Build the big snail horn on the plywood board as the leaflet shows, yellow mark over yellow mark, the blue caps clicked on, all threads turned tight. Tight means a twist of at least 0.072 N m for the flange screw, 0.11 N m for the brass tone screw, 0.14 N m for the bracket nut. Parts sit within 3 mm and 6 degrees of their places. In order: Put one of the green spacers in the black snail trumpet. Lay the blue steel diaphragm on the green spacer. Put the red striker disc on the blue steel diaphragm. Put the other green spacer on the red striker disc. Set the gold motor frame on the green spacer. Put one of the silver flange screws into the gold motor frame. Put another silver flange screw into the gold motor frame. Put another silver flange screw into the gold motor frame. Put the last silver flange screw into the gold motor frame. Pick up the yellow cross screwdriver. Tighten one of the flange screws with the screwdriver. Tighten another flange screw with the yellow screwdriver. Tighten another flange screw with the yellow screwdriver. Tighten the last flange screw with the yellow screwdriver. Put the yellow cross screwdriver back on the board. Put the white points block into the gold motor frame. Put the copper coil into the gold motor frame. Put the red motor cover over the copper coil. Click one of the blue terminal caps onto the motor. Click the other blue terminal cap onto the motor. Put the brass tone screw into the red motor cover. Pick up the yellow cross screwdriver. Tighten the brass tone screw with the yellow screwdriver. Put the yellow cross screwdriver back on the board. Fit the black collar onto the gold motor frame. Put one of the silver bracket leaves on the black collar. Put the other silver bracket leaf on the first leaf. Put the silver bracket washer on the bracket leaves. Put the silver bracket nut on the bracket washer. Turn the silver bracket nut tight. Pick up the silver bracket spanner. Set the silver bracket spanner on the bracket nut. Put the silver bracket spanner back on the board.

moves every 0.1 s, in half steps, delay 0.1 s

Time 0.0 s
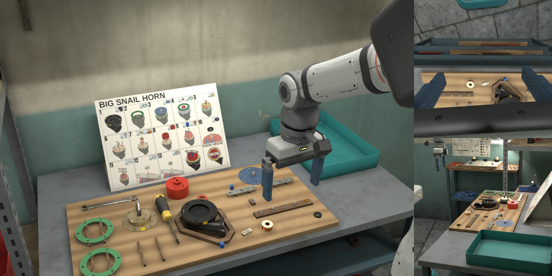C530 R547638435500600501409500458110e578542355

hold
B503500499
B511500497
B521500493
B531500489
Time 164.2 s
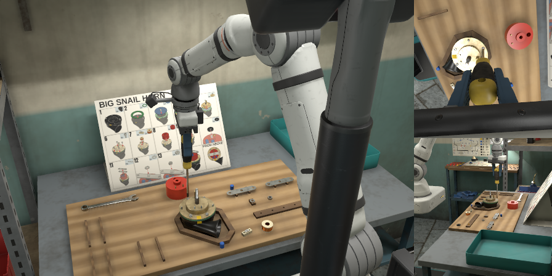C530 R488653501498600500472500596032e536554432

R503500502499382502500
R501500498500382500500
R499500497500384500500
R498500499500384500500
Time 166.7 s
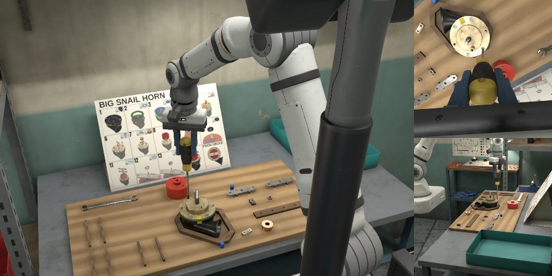C530 R488656501500600499404500527032e535555434

R501504498500612500500
R500504500500612500500
R500504500499612502500
R498504499500598500500
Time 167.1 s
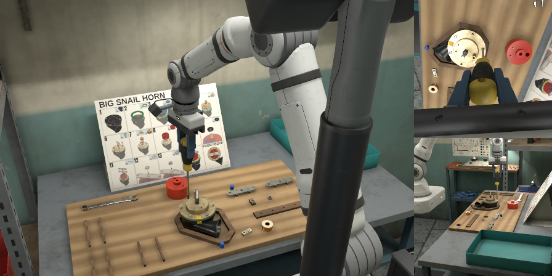C530 R488656501499600499450500587032e535554433

R498504499500580500500
R497504501500558500500
R499504502499540502500
R497504501500522500500
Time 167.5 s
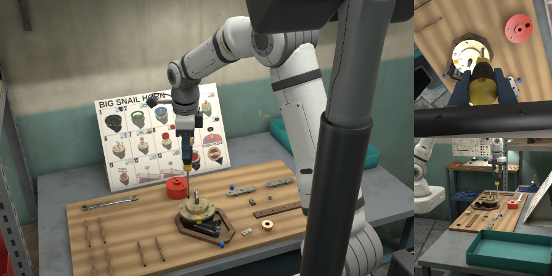C530 R488656501499600500504500600032e536554433

hold
hold
hold
R503504499501490503500
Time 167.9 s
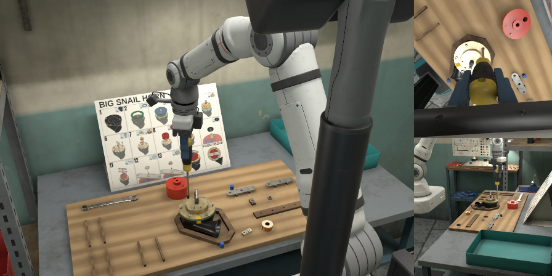C530 R488656501499600500513500599032e535554433

R504504498501480503500
R502502501499482502500
R499498502
R499492502
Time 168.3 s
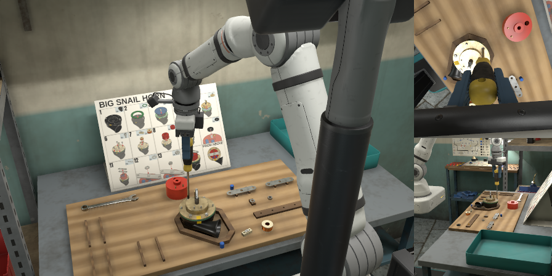C530 R489656501498600500504500600032e536554433

R500482500
R500470500
R500466500
R500476500
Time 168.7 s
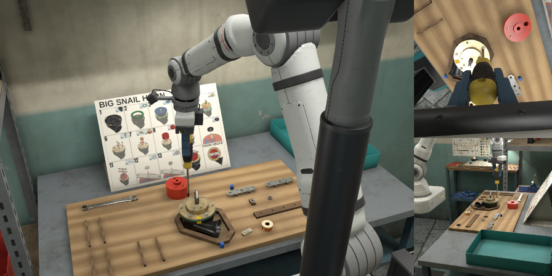C530 R488653501498600500504500600032e536554432

hold
R500498500
hold
hold
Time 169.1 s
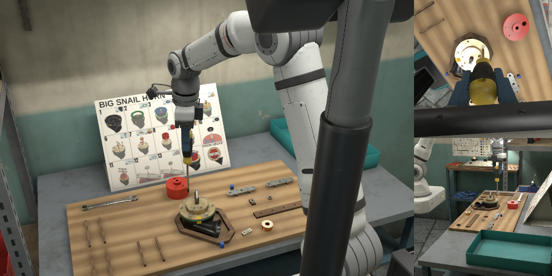C530 R488650501498600500504500600032e537553431

R502498494500456500500
R502498487502412501500
R502498482502386501500
R501498484500386500500
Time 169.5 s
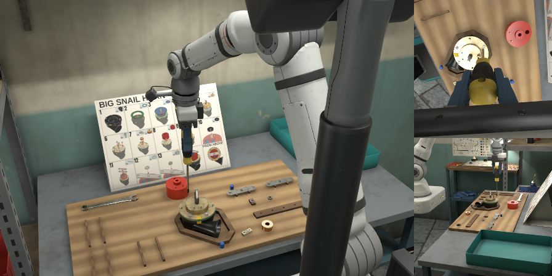C530 R489649500498600500475500597032e537553430

R500498486498386499500
R501500484500386500500
R503500485499386502500
R504498483499386502500
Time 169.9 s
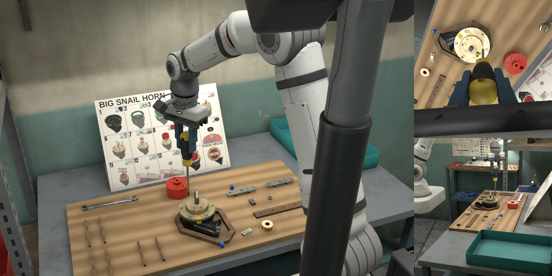C530 R489650497499600499413500550032e538552429

R502498479500386500500
R501498477500384500500
R503498473500384500500
R505498474500386500500
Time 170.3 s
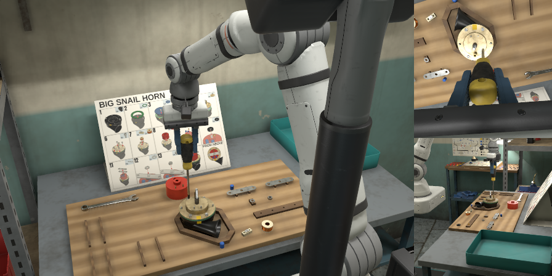C530 R489649493500600499404500472032e539551426

R502498475500386500500
R503498473500386500500
R504498479499386502500
R505498482499386502500
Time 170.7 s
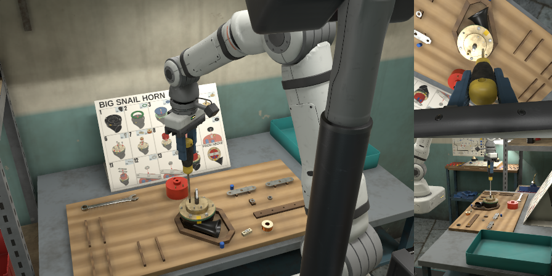C530 R490649488502600500453500412032e540549423

R500498486500384500500
R499500487500384500500
R500500488500386500500
R502498487500386500500
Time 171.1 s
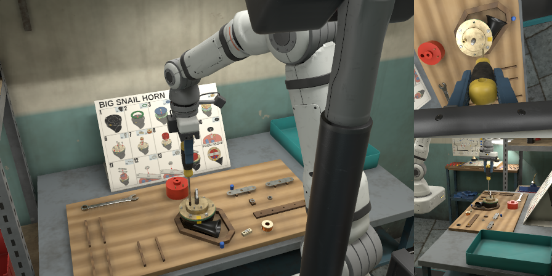C530 R490649485502600500531500405032e541548420

R503498485502386501500
R502498489499392502500
R502500494499430502500
R499498497500470500500
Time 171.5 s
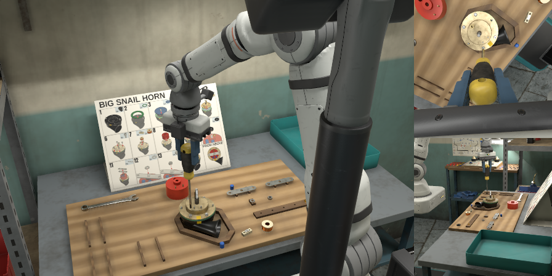C530 R490649482501600502589500454032e542547418

hold
hold
hold
R500516500500502500500
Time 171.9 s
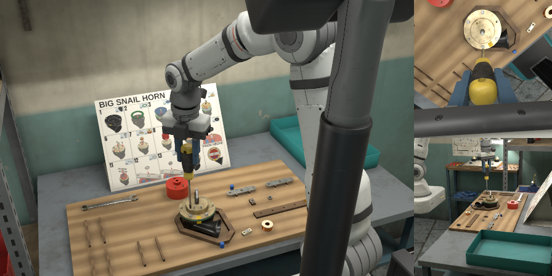C530 R490649482501600502594500467032e543547418

R500530500500504500500
R500530500
R500518500
R501508498
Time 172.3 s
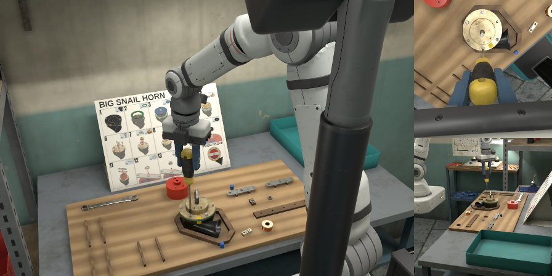C530 R490653482501600502594500465032e541548419

R501506498
hold
hold
hold
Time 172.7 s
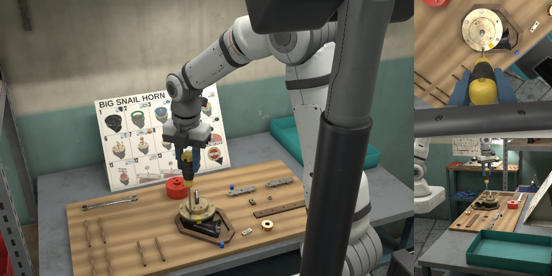C530 R490655482500600501594500465032e541548420

R500502500501546498500
R498502499501592498500
R499502497501618498500
R503502499500620500500
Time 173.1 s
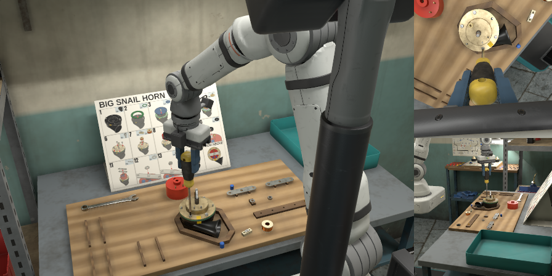C530 R490655482501600502579500439032e541548420

R501502503498620499500
R502502501498620499500
R498502499499620497500
R501502496501620498500
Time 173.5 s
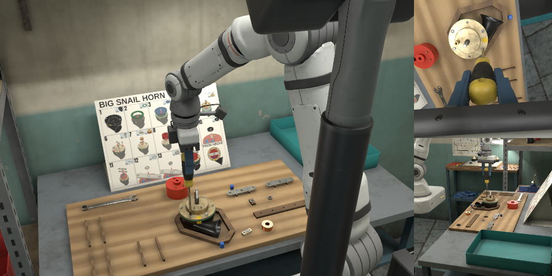C530 R490655482501600500509500400032e540548421

R502502501498620499500
R500502500498618499500
R501502498498618499500
R503502495500620500500
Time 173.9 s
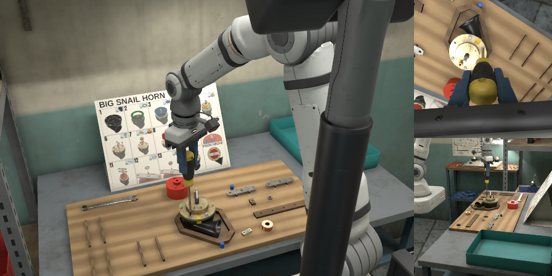C530 R490655482501600499432500427032e540549421

R501502496500620500500
R499502497498620499500
R497502501497618498500
R500502500497618501500
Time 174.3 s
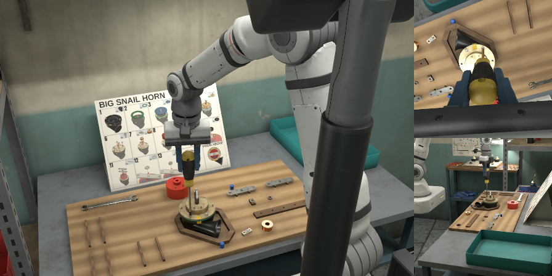C530 R490655482500600500400500501032e541548420

R502502497499620502500
R502502497499620502500
R500502500497620501500
R498502499497618501500
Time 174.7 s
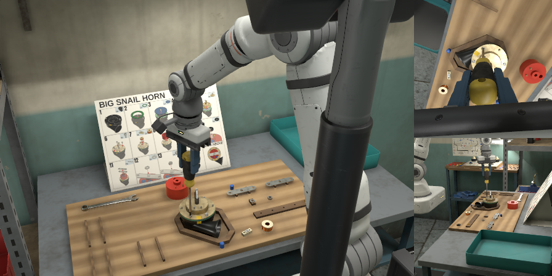C530 R490655481498600500434499575032e541548420

R496502499498618499500
R498502496500620500500
R500502500499620502500
R500500500499612502500
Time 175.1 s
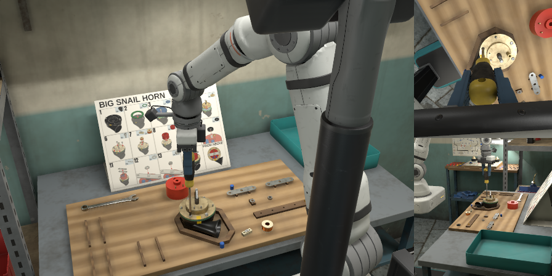C530 R490655482499600501510499599032e541548420

R500492500499572502500
R498484499500522500500
R498484499500456500500
R498492499500406500500
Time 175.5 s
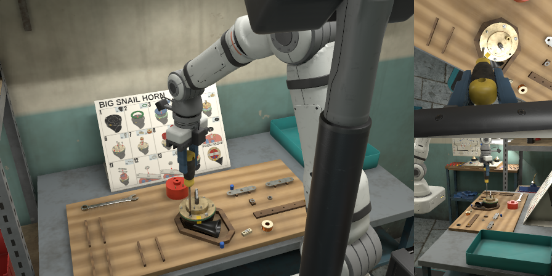C530 R490653481499600501556500583032e542548419

R499498502499380502500
R502500501499376502500
R502500501499374502500
R501500496502374501500
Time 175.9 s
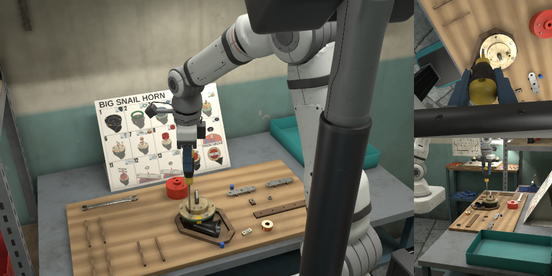C530 R490653482498600500488500599032e542548419

R499498497502374501500
R500498500500374500500
R502498501500374500500
R500500500500374500500
